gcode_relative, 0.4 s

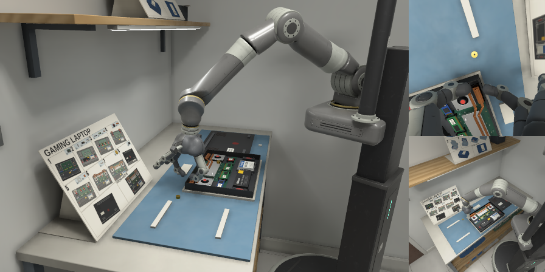R 393 554 66, 6 1 -100, 99 14 6, 23, tips 0 -24 158, 30 125 156, 0 22 160, -30 125 157. Base. Camera -390 1315 593, 64 -70 -32, -73 -68 2

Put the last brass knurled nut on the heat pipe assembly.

G91 G1 X-9.0 Y43.4 Z-4.0 A-0.5 B-0.1 C35.8 S23.6
